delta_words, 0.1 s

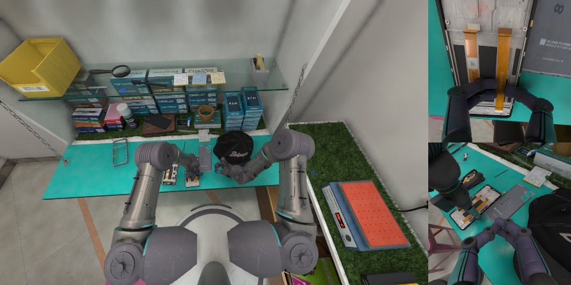R 12 679 280, -60 65 47, 62 1 78, 0, tips 0 -4 95, 8 -1 96, -8 -1 96. L -97 777 265, 0 100 0, 100 0 9, 5, tips 0 9 83, 8 -8 84, -8 -7 84. Camera 1528, 0 86 52, 100 0 0

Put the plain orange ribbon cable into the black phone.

R right 0t500501499i500499499m500498499 L down 1 near 1 tipaway 0 close 1t500500500i500500500m500501500
